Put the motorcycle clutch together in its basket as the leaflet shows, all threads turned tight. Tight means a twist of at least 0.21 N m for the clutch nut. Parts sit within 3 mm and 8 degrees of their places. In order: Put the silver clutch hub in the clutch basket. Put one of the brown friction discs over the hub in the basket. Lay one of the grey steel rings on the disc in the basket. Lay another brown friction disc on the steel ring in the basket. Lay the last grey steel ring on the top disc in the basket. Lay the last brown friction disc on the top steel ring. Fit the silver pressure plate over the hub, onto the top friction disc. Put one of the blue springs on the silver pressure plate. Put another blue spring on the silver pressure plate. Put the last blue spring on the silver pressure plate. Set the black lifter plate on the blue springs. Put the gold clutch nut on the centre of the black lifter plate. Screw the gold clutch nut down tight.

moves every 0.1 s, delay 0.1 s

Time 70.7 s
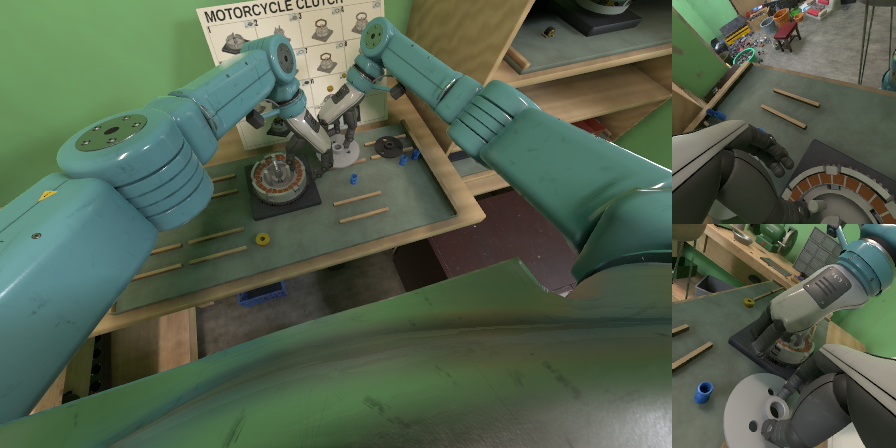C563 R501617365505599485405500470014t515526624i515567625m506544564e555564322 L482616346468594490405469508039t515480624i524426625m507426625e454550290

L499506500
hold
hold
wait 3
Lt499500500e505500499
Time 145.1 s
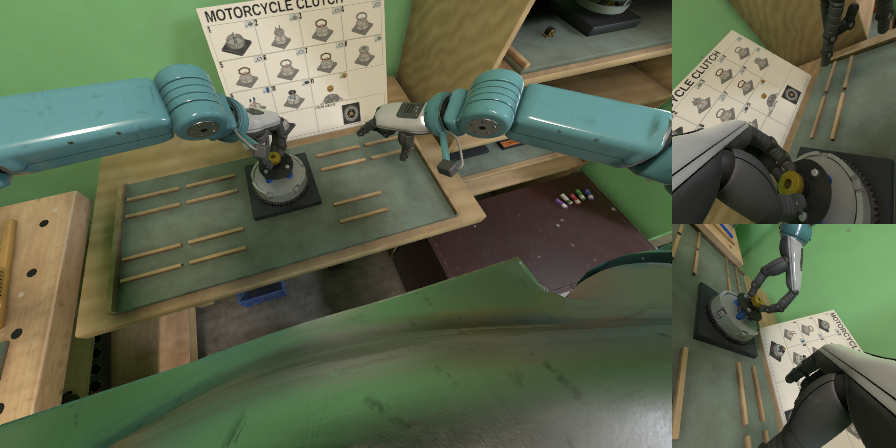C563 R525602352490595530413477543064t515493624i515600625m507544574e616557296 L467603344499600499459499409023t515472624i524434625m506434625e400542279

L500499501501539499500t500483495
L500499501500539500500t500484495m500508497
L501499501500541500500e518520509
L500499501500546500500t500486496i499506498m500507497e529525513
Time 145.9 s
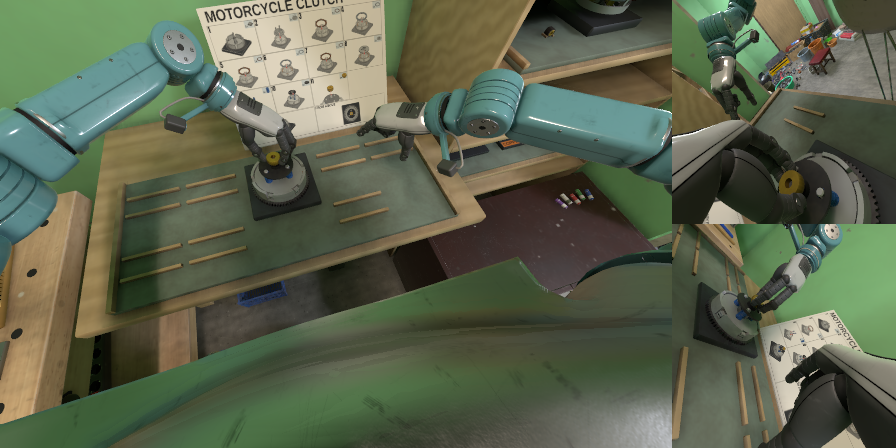C563 R525602352490595530413477543064t515493624i515600625m507544574e616557296 L466604344500600500400500508023t516472624i524434625m506434625e415551285

L500499500500486501500t499502500i500498500m500498500
L499500499500464501500t499501500i500497500m500497500e455503482
L499500498500455500500t499502500i500497500m500497500
L500500499500453500500
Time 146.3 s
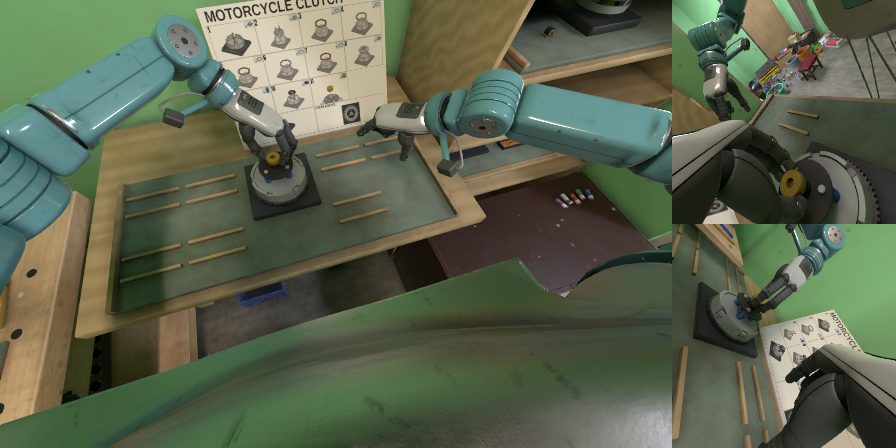C563 R525602352490595530413477543064t515493624i515600625m507544574e616557296 L467603344499600500400499502028t516475624i524431625m506432625e413551285

L501500500500454500500m500498500
L501500499500456499500t500502500i500499500
L501500499500457499500e487501491
L500500499500456499500
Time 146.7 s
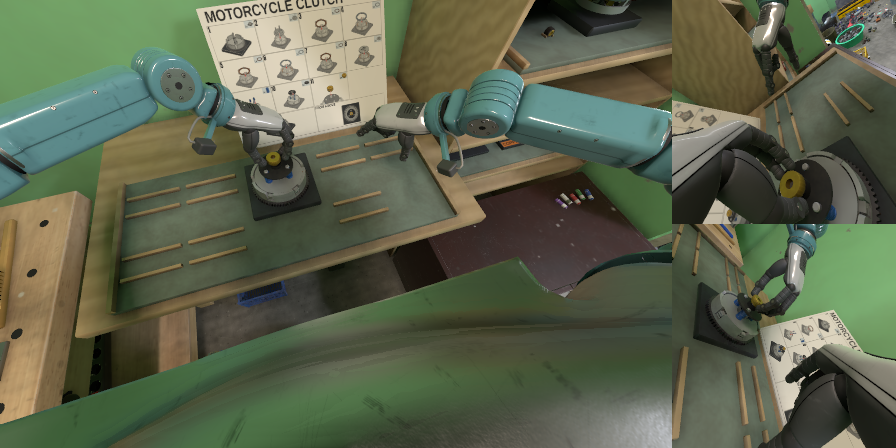C563 R525602352490595530413477543064t515493624i515600625m507544574e616557296 L466604344499600500420499440032t515477624i524430625m506429625e400548278

L500500500500455499500
L500499501501451500500
L500500501501447500500
L501500502501445500500
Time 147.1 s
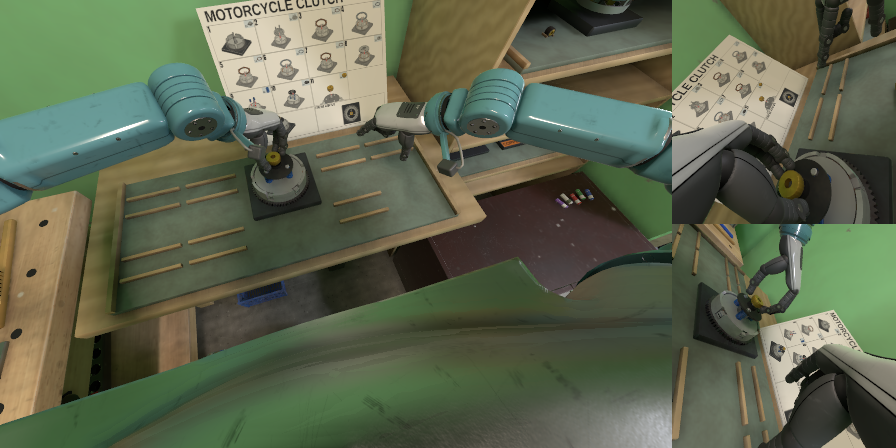C563 R525602352490595530413477543064t515493624i515600625m507544574e616557296 L467603344499600499472499404034t515478624i524429625m506429625e400550277

L500500502500444500500t500498500i500501500m500501500
L500500501500443500500t500495500i500505500m500505500e546507519
L500500500500443501500t500495500
L501500499499444501500t500498500i500505500m500505500e552495517
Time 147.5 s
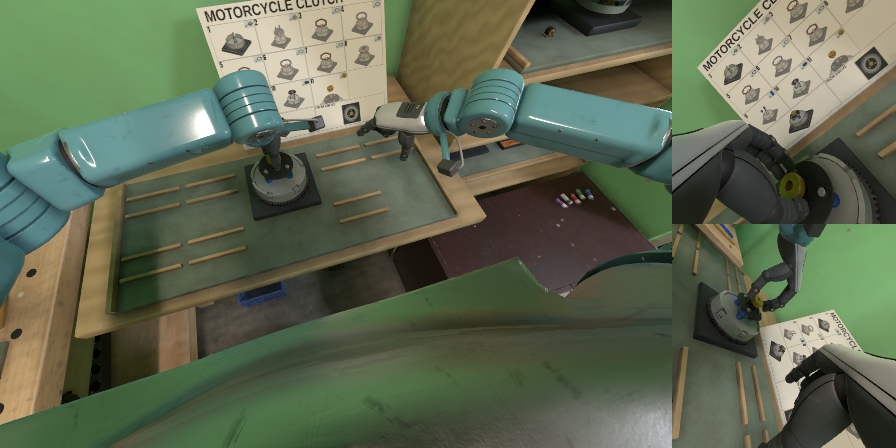C563 R525602352490595530413477543064t515493624i515600625m507544574e616557296 L467603344501600500540500408032t515477624i524429625m506429625e415555284

L500501499499446501500t501496499i499500500m500500499e550481516
L500499500500476501500t501491498i499502499m500502499e522477510
L500499500500518501500t502483495i499505498m500505497
L499500500500547500500t502482495i499508498m500508497
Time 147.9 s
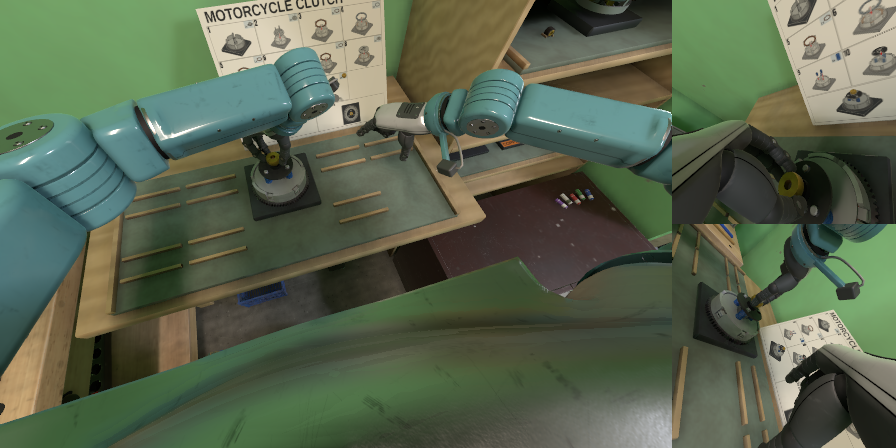C563 R524602352490595530413477543064t515493624i515600625m507544574e615557296 L467603344500600500591500460025t515473624i524433625m506433625e432550290

L498500500500555500500t501483495i499509498m500509497
L498500500500556500500t500483495i499508498
L499500501500556500500t499483495m500507498
L499500500499557499500e458490480
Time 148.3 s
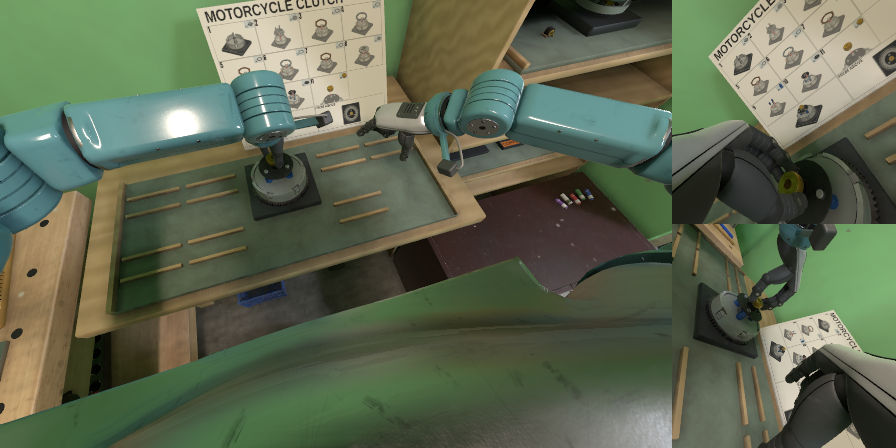C563 R525602352490595530413477543064t515493624i515600625m507544574e616557296 L467604344499600500551501414022t517472624i524435625m506435624e414547286

L499500500499557499500t498482495
L499500500500552500500
L499500500501546500500
L499500501500542499500t498485495i499506498
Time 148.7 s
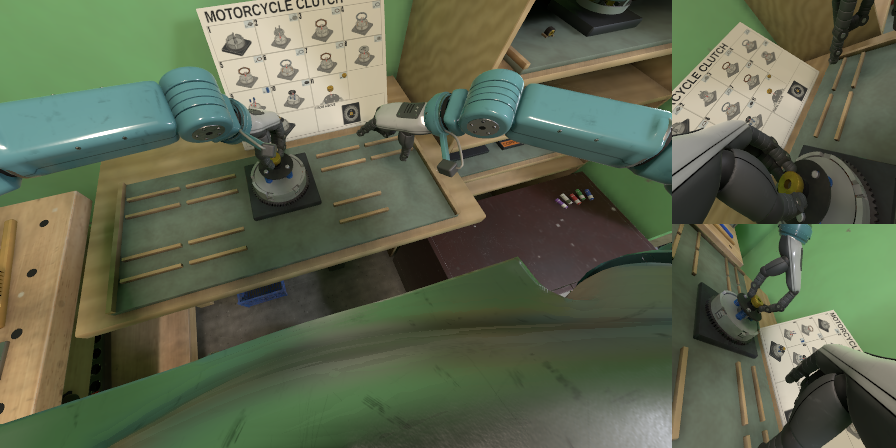C563 R525602352490595530413477543064t515493624i515600625m507544574e616557296 L467604344499600499466499406022t516471624i524435625m506434625e400543279

L499500502500540499500t499486496m500507498
L499500502500538499500t499487496
L500500502500539500500i499506499m500506498
L500500502500544500500e523522510
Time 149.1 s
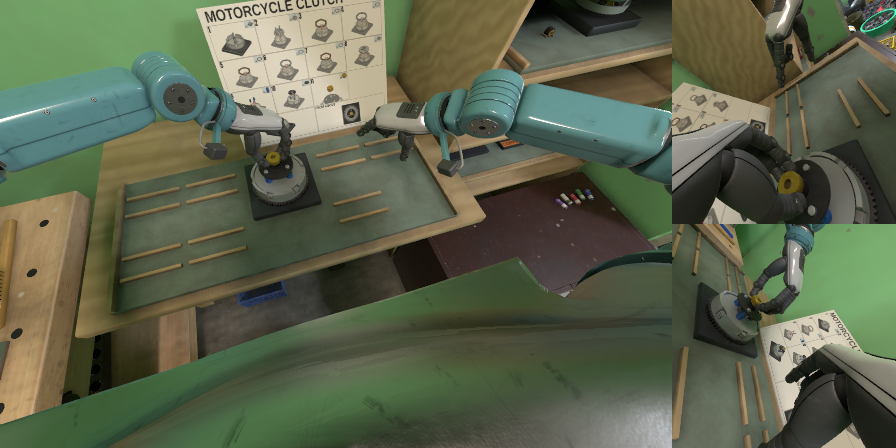C563 R525602352490595530413477543064t515493624i515600625m507544574e616557296 L466604344499600500421499439022t516471624i524435625m506434625e399544278

L500500502500549499500t498488497i499505499
L500500501500548499500t499495499i500502499m500502499
L500500501500546499500t500501500i500500499m500499500
L501500501500539500500t500501500i500499500
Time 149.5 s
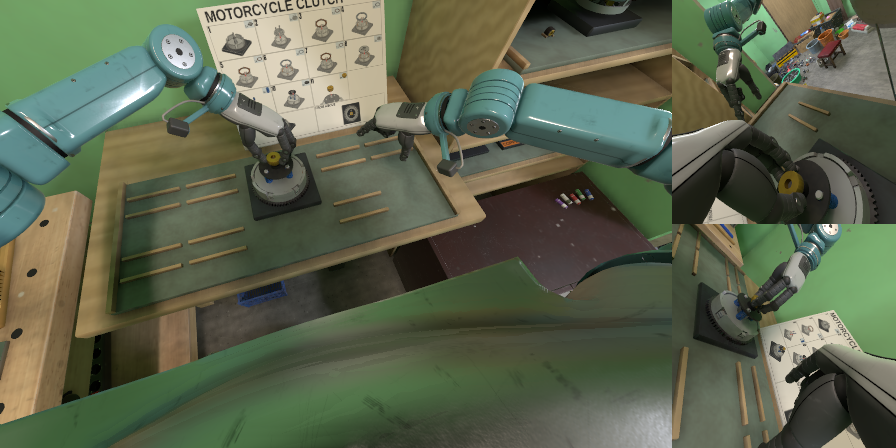C563 R525602352490595530413477543064t515493624i515600625m507544574e616557296 L466604344499600500400499500023t516472624i524434625m506434625e412550284

L501500500500523500500t500502500i500499500m500498500
L501500499500508500500t500502500i500498500m500497500
Lt499502500i500497500m500497500
L500500500t500502500i500499500
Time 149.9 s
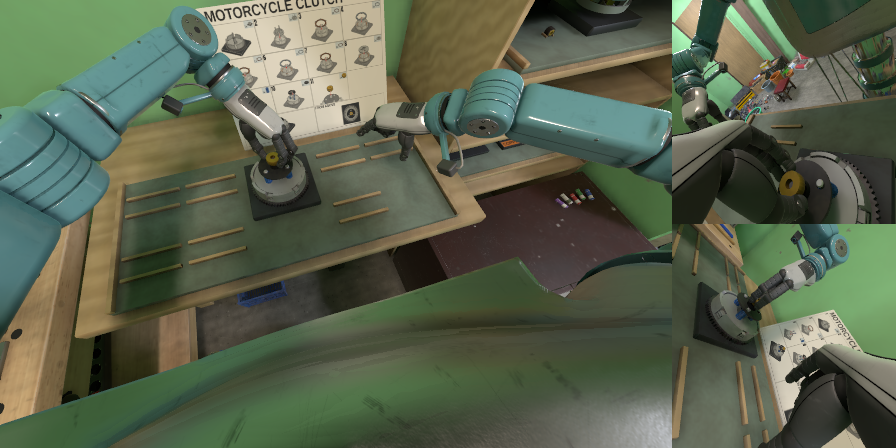C563 R525602352490595530413477543064t515493624i515600625m507544574e616557296 L467603344500600500407500536027t516475624i524432625m506432625e426549289

Lt500502500
L500500501500488500500t499502500i500499500m500499500
L499500500500471500500e457504486
L499500499500460500500
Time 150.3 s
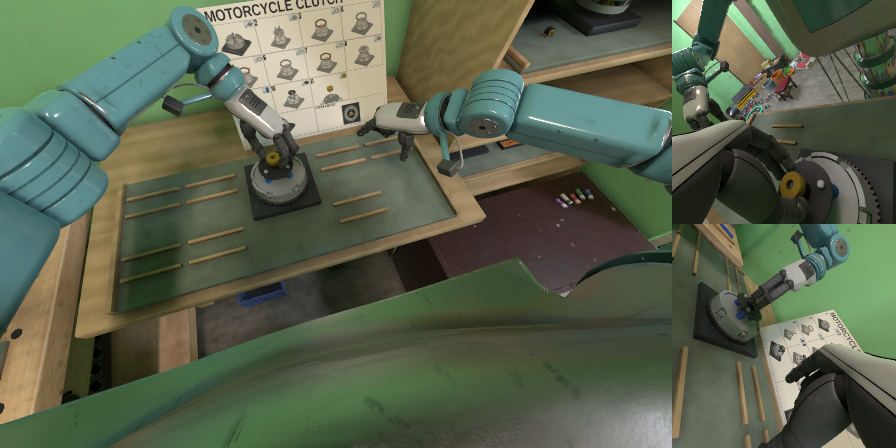C563 R525602352490595530413477543064t515493624i515600625m507544574e616557296 L467603344500600500406500534031t516476624i524431625m506430625e424549289

L500500499500455500500i500499500
L501500500500452500500
L500499500501453499500e468487484
L500499499501456498500e477490488
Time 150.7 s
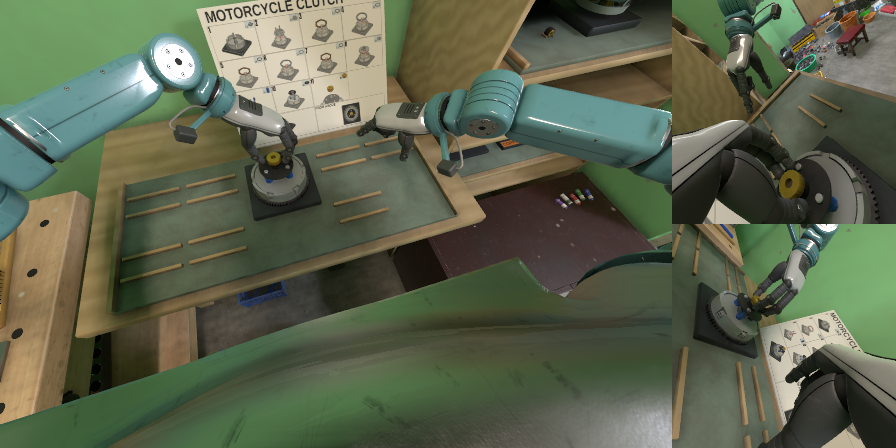C563 R525602352490595530413477543064t515493624i515600625m507544574e616557296 L466604344498600500405498468033t515477624i524429625m506429625e405550280

L501500498500457499500e488506490
L501501499499454499500e498519494
L500500501500451499500
L500500501501448500500
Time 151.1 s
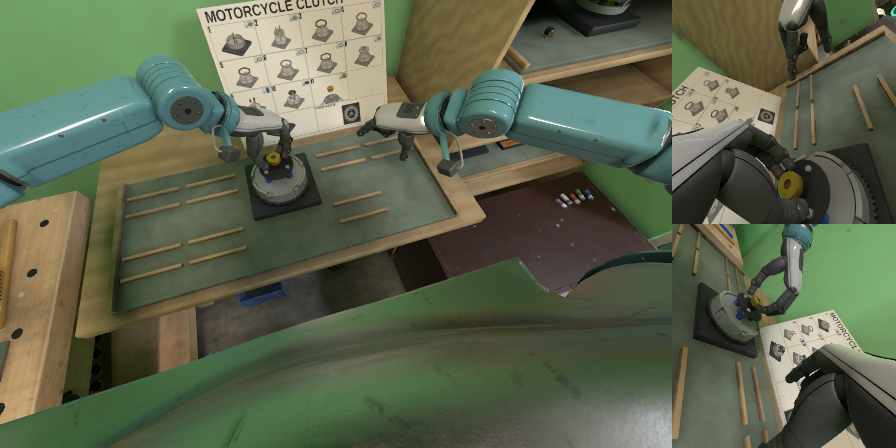C563 R525602352490595530413477543064t515493624i515600625m507544574e616557296 L467604344499600499442499418033t515477624i524429625m506429625e399551276

L500499502501446500500
L500499502501444500500
L500500501500444501500t500498500i500501500m500501500
L500500500500444501500t500495500i500504500m500504500e547507519
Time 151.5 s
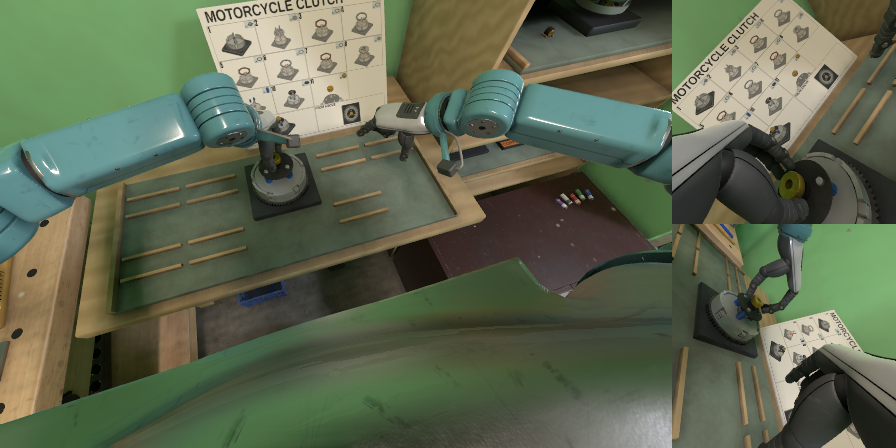C563 R525602352490595530413477543064t515493624i515600625m507544574e616557296 L467604344501600500515500401033t515477624i524429625m506429625e407556280

L501501500500443501500
L500500500500443501500t500496500i500504500m500504500e551491517
L500500499499449501500t500499499i500499500m500499500e545475517
L500499500500485501500t501494499i499501500m500502500e512468510
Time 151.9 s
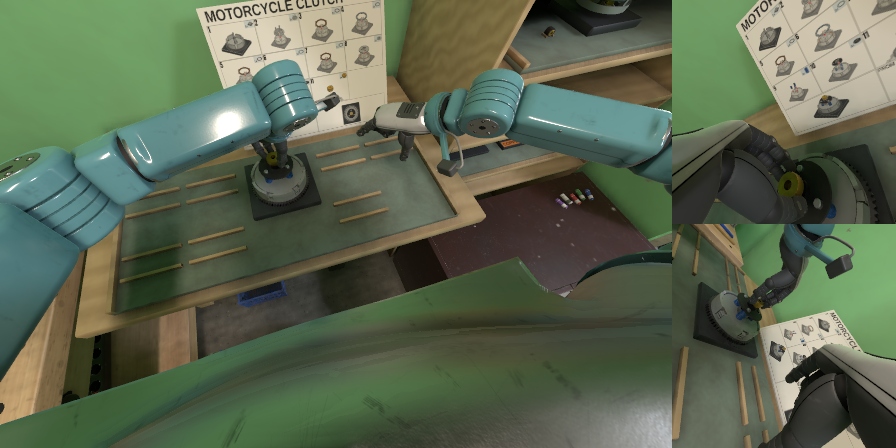C563 R525602352490595530413477543064t515493624i515600625m507544574e616557296 L467604344500600500582500443026t515474624i524433625m506433625e427557288

L500499501500526500500t502486496i499504499m500505498
L498500499499549500500t502484496i499506498m500507497
L498500499500555500500t500484495i499506498m500507497
L498500500500556500500t499483495m500507497
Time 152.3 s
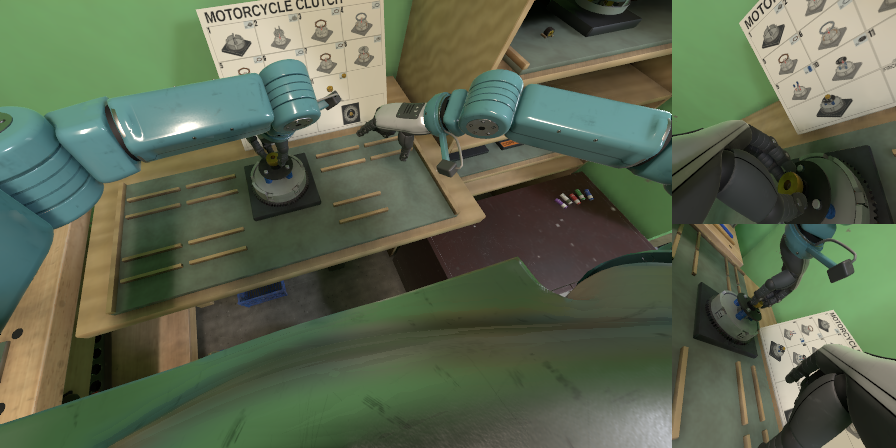C563 R525602352490595530413477543064t515493624i515600625m507544574e616557296 L467604344500600500572500430023t517472624i524434625m506434625e423548289

L498500500500557500500t498484495e454491481
L498500501500557500500
L498500501500556500500t497484495
L498500501500551500500
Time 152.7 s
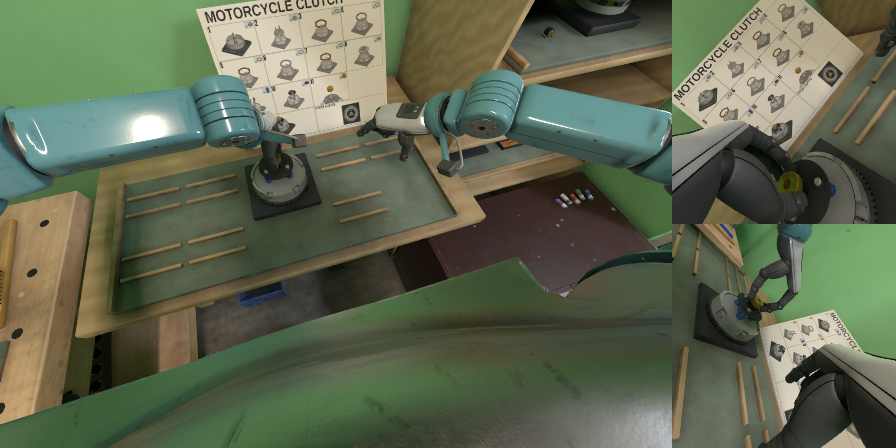C563 R525602352490595530413477543064t515493624i515600625m507544574e616557296 L467604344499600500500500400022t518471624i523435624m506434624e405545282

L499500501500545499500
L499500502500541499500
L498500502500539500500
L499499503501539500500
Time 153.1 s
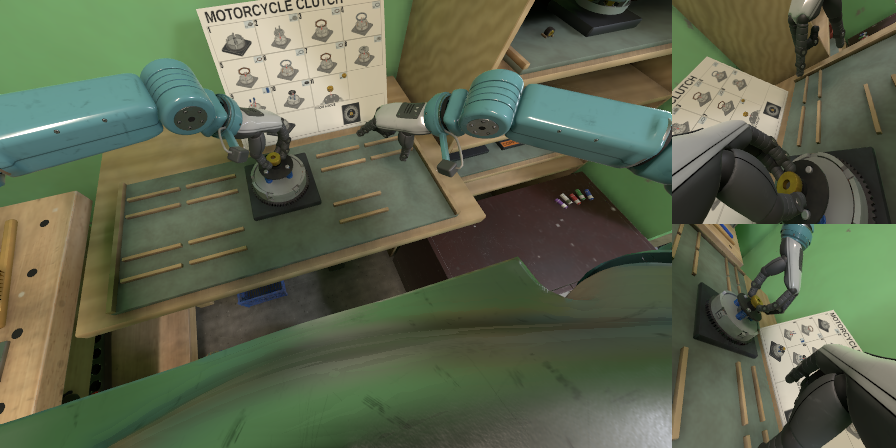C563 R525602352490595530413477543064t515493624i515600625m507544574e616557296 L467604344499600499438499422022t516471624i523435624m506433624e399543278

L499499503501541499500
L500499503500545499500e525522511
L500500502500548499500t498488496i500504499m500506498
L501500502500548499500t499496499i500502500m500502500
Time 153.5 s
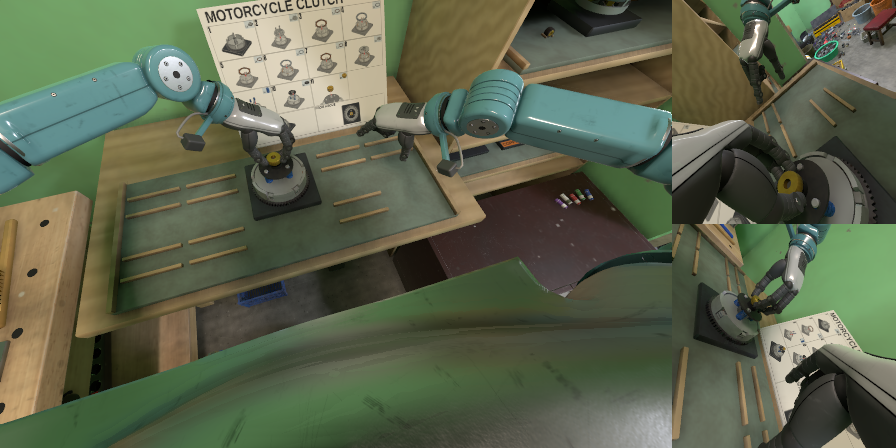C563 R525602352490595530413477543064t515493624i515600625m507544574e616557296 L466604344499600499405499469022t516471624i524434624m506433624e404549281

L501500502501546499500t500501500i500499500m500499500
L501500501501529499500t500501500
L501500500500496500500t500502500i499499500m500498500
L500500500500469501500i500498500m500497500e462502485
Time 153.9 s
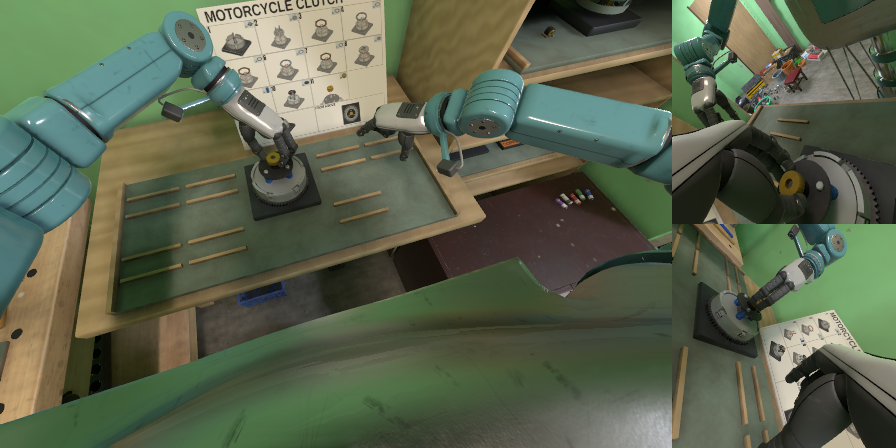C563 R525602352490595530413477543064t515493624i515600625m507544574e615557296 L466604344500600500404500526025t517473624i524433625m506433624e422550288

L499500499500457500500m500498500
L500500499500453499500
L501500500500454499500e466489483
L501499500500457499500t499502500
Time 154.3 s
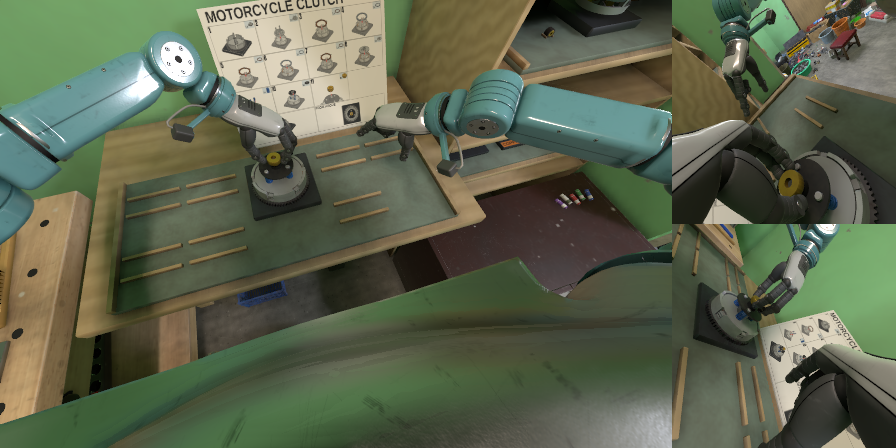C563 R525602352490595530413477543064t515493624i515600625m507544574e616557296 L466604344499600500404499473028t516474624i524431625m506430624e406550281

L501499499500459499500t499503500m500499500e485491492
L502500499500458499500e493511493
L501500500500456500500i500499501m500499501e502526495
L499500501501452500500
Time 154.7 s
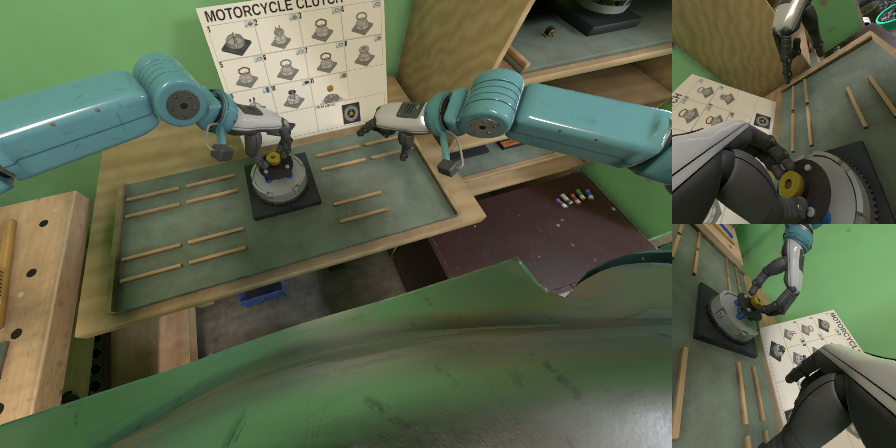C563 R525602351490595530413477543064t515493624i515600625m507544574e616557296 L467604344499600500436499423031t516476624i524431625m506430624e399547277

L499499501501448500500i500498501
L500500501501445500500i500499500
L501500502500444500500t499501501e538508519
L500500501500443501500t499497501i500506500m500505500e544503521
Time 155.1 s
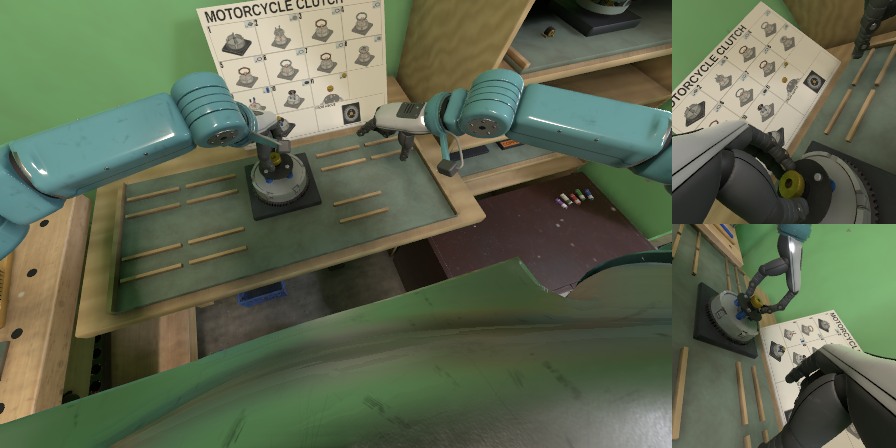C563 R525602352490595530413477543064t515493624i515600625m507544574e616557296 L467604344500600500503500400033t516477624i524429626m506429625e405556279

L500500500500443501500i500505500
L500500500500444501500t500495500i500505500m500505500e551499517
L500501499499444501500t501496499i500501499m500501499e551485517
L500500499499452501500t501489497i499505498m500505498e543478514
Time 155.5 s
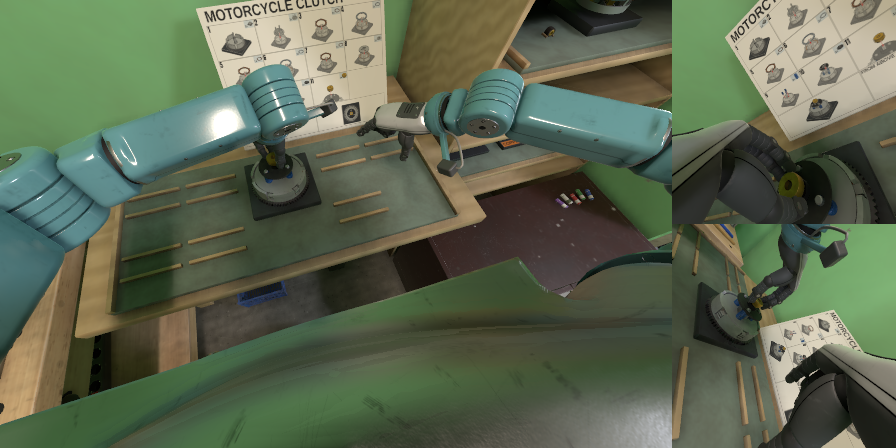C563 R525602352490595530413477543064t515493624i515600625m507544574e616557296 L467604344501600501567500426027t515475625i524434626m506433625e424557287

L500499500500473501500t502482495i499508498m500508497
L500499500500491501500t502481495i499510498m499509497
Li499509498m499509497
Lm499509497
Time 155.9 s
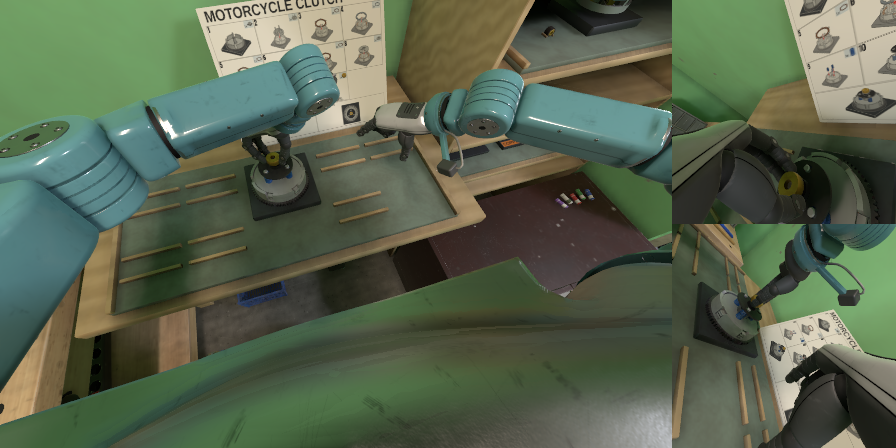C563 R525602351490595530413477543064t515493624i515600625m507544574e616557296 L467604344499600500596501471022t514472624i524435625m507434625e435552290

L499499500500502500500t502485496i498507498m500507498
L499499500500518500500t502487497i498506498m500506498e481488500
L499500501500539500500t502489497i499505498m500505498
L499500500500552499500t501490498i499505499m500504499e452485492
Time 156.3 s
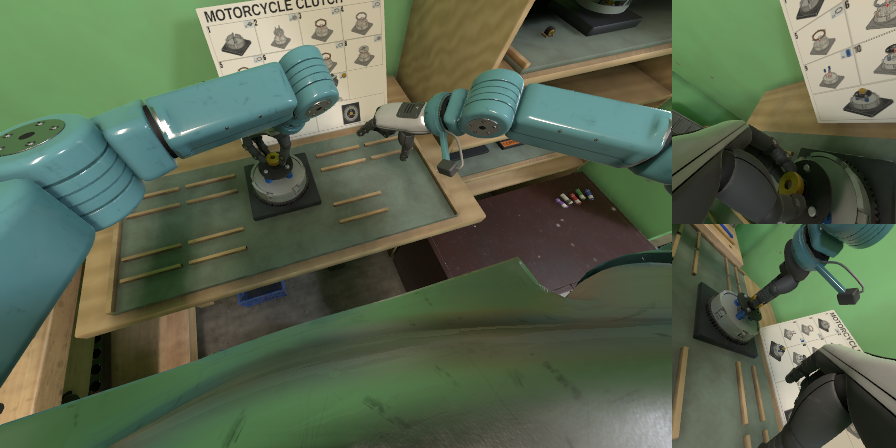C563 R525602351490595530413477543064t515493624i515600625m507544574e616557296 L467604344499600500593501462022t515472624i524435625m506435625e433550290

L499500500499556499500t501491498i500504499
L500500500500557500500t500490498
L500500500500557500500t500491498
L500500500500556500500t499491498i499503499m500503499
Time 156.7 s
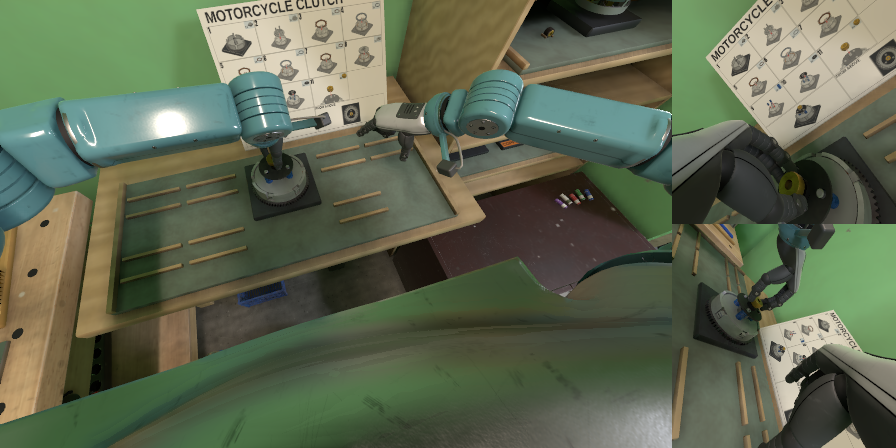C563 R525602352490595530413477543064t515493624i515600625m507544574e616557296 L467604344499600500541500409023t516473625i524435625m506435625e413545286

L500500500500556499500t499492498
L500500500500552499500m501502499e477490487
L500500500500545499500m501503499
L500500500500541500500t499491498i499505499m500504499
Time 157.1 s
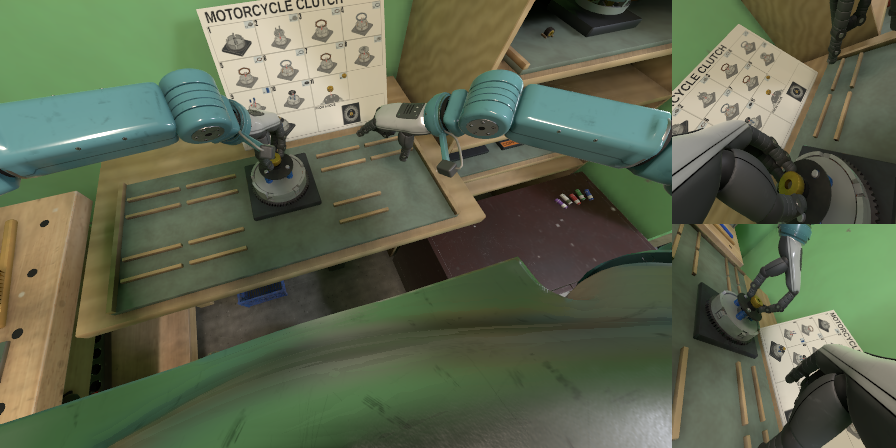C563 R525602352490595530413477543064t515493624i515600625m507544574e616557296 L467604344499600500473500404023t515473624i524435625m506434625e400543279

L500500501500539500500t500490497i499506499m500505498
L499500501500539500500t500489497
L500500501500540499500
L500499501500544499500t499490497e523528510
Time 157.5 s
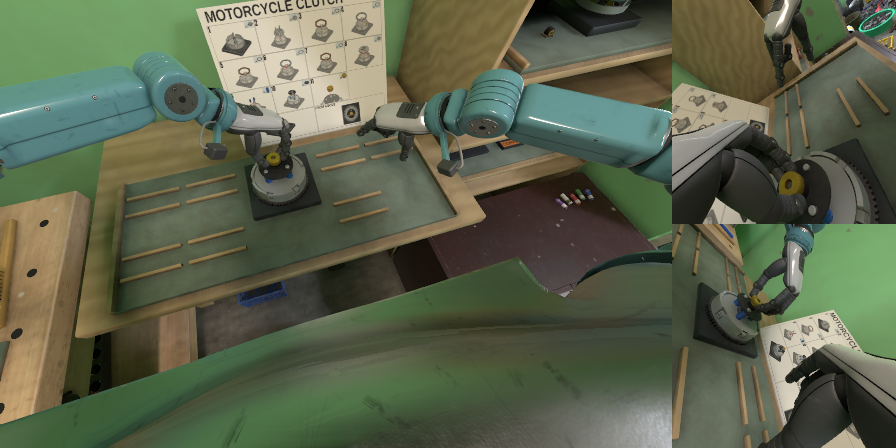C563 R525602352490595530413477543064t515493624i515600625m507544574e616557296 L466604344499600500420499440023t515473624i524435625m506434625e400543279

L500500501500548500500t499492498i500504499m500504499
L500500500500548500500t500497500i500502500m500501500
L500500500500546500500t500501500i500499500m500499500
L500500500500531500500t500501500m500499500
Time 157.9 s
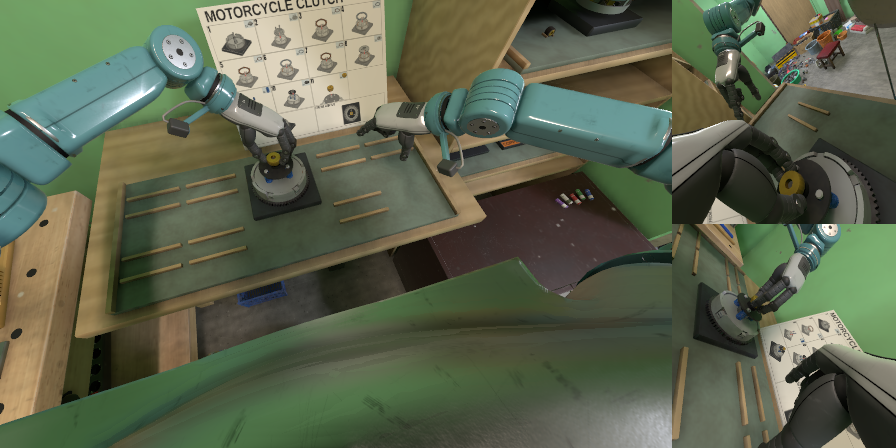C563 R525602352490595530413477543064t515493624i515600625m507544574e616557296 L467604344500600500400500501024t516473624i524434626m507434625e412551284

L500500500500499501500t499502500i499498500m500498500
L500500499500472501500t499502500i500498500m500497500
L499500498500458500500t500503500i500496500m500496500e452502479
L500500499500453500500
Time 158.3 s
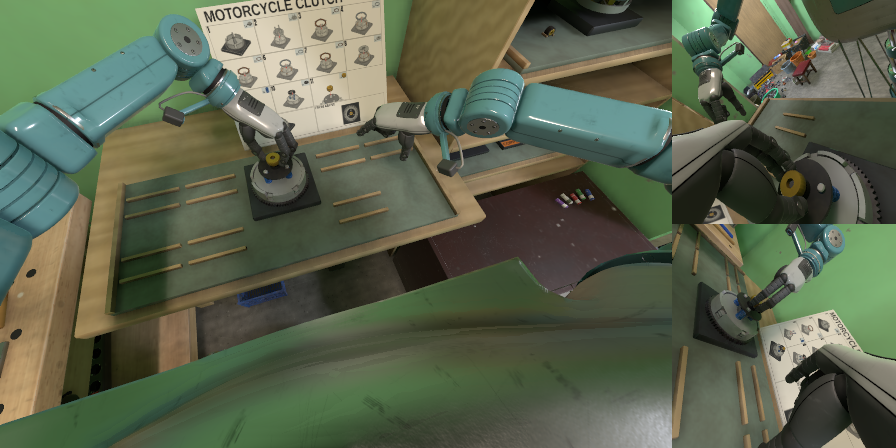C563 R525602351490595530413477543064t515493624i515600625m507544574e616557296 L467604344500600500400500508028t515475625i523432626m507432625e415551285

L500500500500452500500
L501500500500455499500
L501500499500457499500e485499490
L501500499500457499500
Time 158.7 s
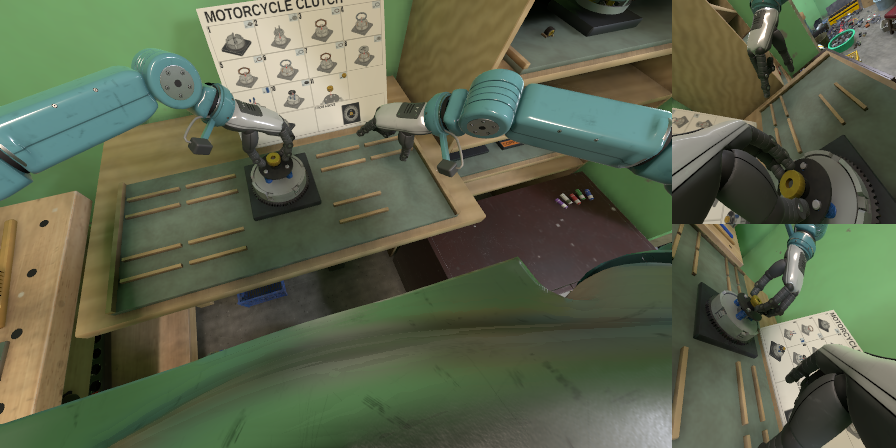C563 R525602352490595530413477543064t515493624i515600625m507544574e616557296 L466604344499600500416499445034t516478625i524429626m507429625e400548278

L500500500500455499500
L500499501500453500500
L500499501500449500500
L500500501501446500500
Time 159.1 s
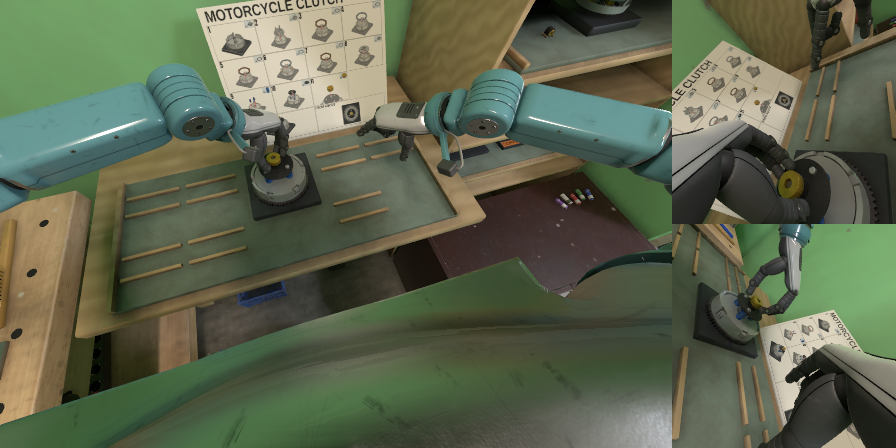C563 R525602352490595530413477543064t515493624i515600625m507544574e616557296 L467604344499600499465499406034t516478625i524429626m507429625e400550277

L500500501501444500500
L500500501500443500500t500494500i500506500m500505500
L500500501500443501500
L501501500499444501500t499494500m500505500e552500517
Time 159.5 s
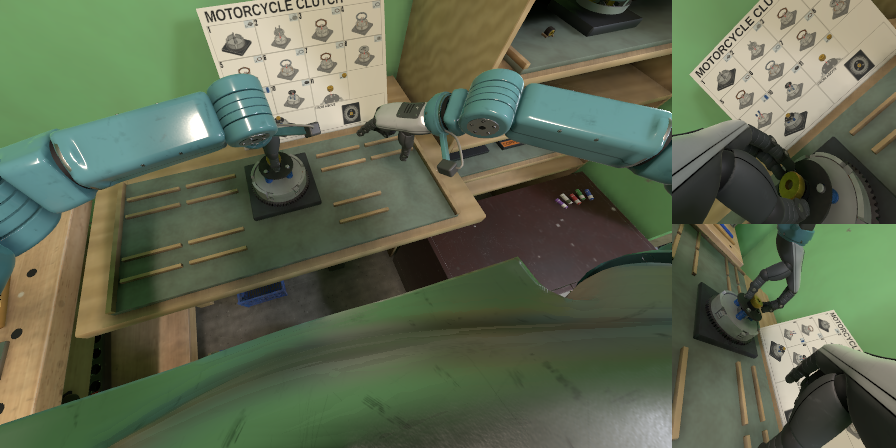C563 R525602352490595530413477543064t515493624i515600625m507544574e616557296 L467604344500600500532500405034t516478625i524429626m507429625e413555284

L501501499499444501500t500496499i500501499m500501499e551485517
L500500499500460501500t501490497i499504498m500503498e535477513
L500499500501502501500t502485496i499506498m499506497
L499499500500538500500t502485496i499507498m499507498
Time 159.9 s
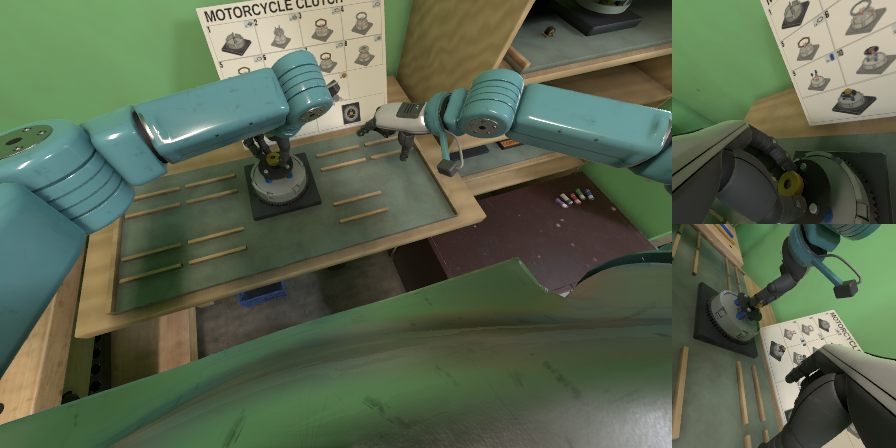C563 R525602351490595530413477543064t515493624i515600625m507544574e616557296 L467604344500600500592500460024t515473624i524434625m507433625e432551290

L498499500500553500500t502484495i499508498m500508497
L499499500500556500500t501482495i499509498m500508498
L499499501500557500500
L499499501499557500500e456490480
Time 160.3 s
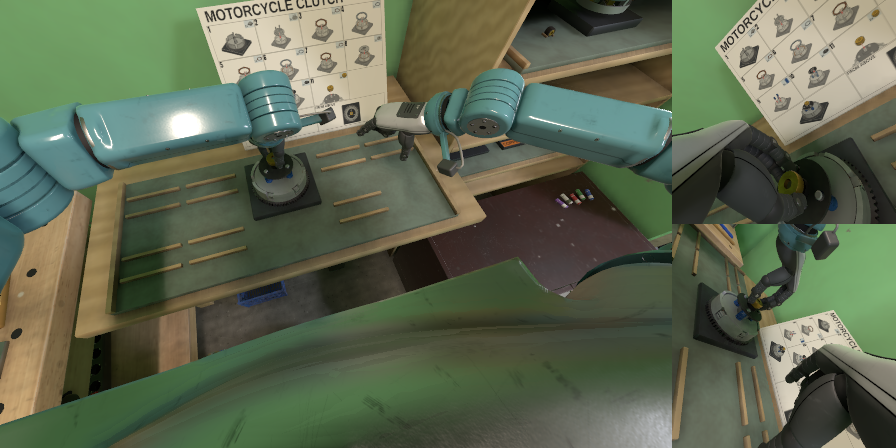C563 R525602352490595530413477543064t515493624i515600625m507544574e616557296 L467604344499600500550501413022t516472624i524435625m506435624e416548286

L499499500500557500500t500484496i499507498m500506498
L500499500500555499500t499487496i499506498m500505498
L500499500500549499500t499489497i499505498m500504498
L500499500500543499500t499491498i499504499m500503499
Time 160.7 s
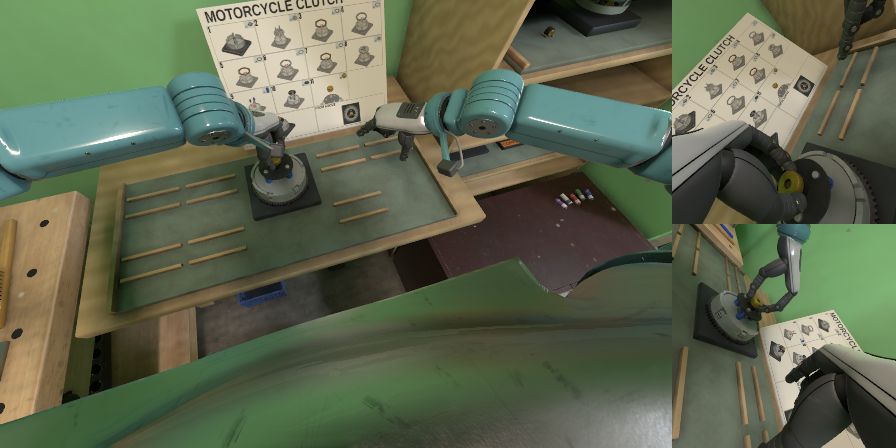C563 R525602352490595530413477543064t515493624i515600625m507544574e616557296 L467604344499600499473499404022t516472624i524435625m506434625e401544279

L500499501500540499500t499492498i499505499
L499499501500539499500t499491498m500505499
L500499501501539500500t499490497m500505498
L500499501501542500500
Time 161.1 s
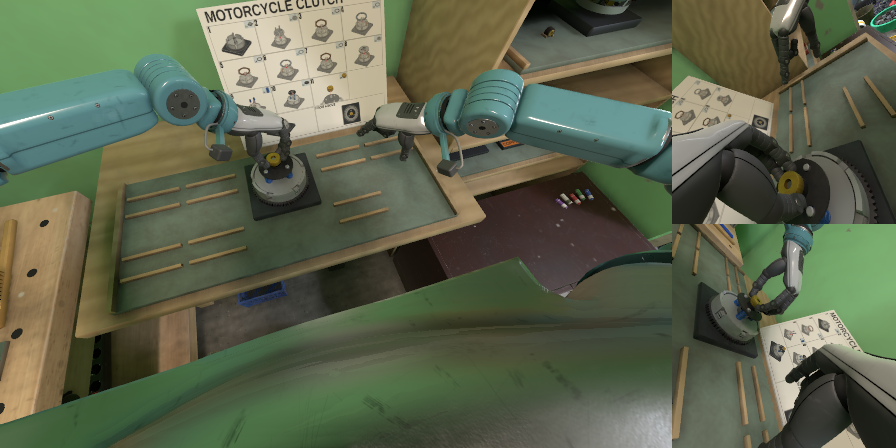C563 R525602352490595530413477543064t515493624i515600625m507544574e616557296 L466604344500600499424499435023t515472624i524434625m506434625e399544278

L500499501500546500500t499491498
L500499501500548500500t499495499i500503499m500502499
L500499501500547500500t500499500i500501500m500500501
L500500501500544500500t500501500i500499500m500499500
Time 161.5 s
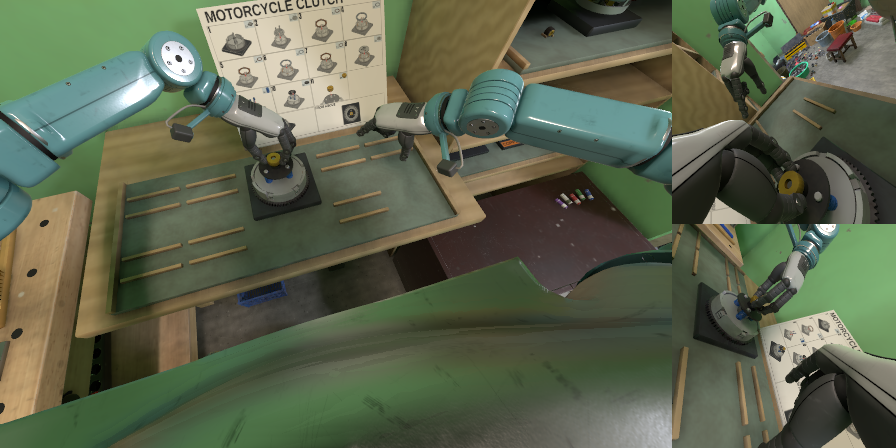C563 R525602352490595530413477543064t515493624i515600625m507544574e616557296 L466604344499600500401499484023t516472624i524435625m506434625e410550283

L501499500499530500500t500502500i500499500m500498500
L501500499499513500500t499502500i499499500m500498500
L500500499500503501500t499502500i500498500m500497500
L499500499t500503500i500496500m500497500
